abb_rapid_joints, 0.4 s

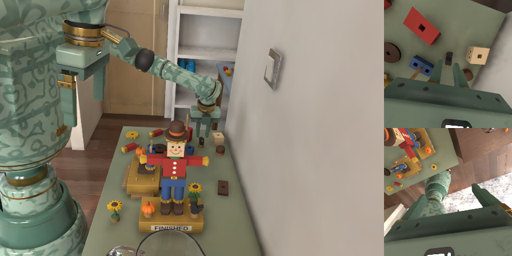R joints 125 57 -94 121 -107 126 -159, 361 -243 394, -9 0 -100, 0 -100 0, 110. L joints 64 29 -63 62 89 -109 -15, 570 285 66, -2 13 -99, 98 21 1, 26. Torso joints 340. Base. Camera 604 -717 635, -7 88 -48, 99 12 8
T_ROB_R: MoveAbsJ [124.5,57.2,-94.1,120.9,-106.6,125.5,-158.6], vmax, fine, tool0;
T_ROB_R: g_MoveTo 110.0;
T_ROB_L: MoveAbsJ [63.7,28.5,-62.8,61.8,88.9,-108.6,-14.8], vmax, fine, tool0;
T_ROB_L: g_MoveTo 26.2;
Set_torso [339.7];
Set_base [0.0,0.0,0.0];

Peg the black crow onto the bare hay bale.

T_ROB_L: MoveAbsJ [62.3,26.6,-62.8,56.7,85.7,-104.0,-17.0], vmax, fine, tool0;
